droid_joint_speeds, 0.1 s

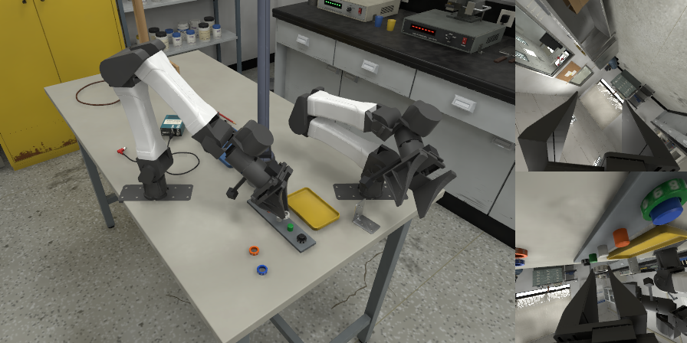R joints 69 -7 143 -8 90 0, 192 43 49, 29 74 -61, -93 36 0, 23. L joints -45 -83 166 26 45 22, 262 315 129, 97 -3 -22, -11 82 -57, 75. Camera 864 -23 694, -79 1 -61, 1 100 0

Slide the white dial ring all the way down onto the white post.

[0.11, -0.32, 0.52, -0.34, 0.00, 0.01, 0.83, 0.00, 0.00, 0.00, 0.00, 0.00, 0.00, 0.00]
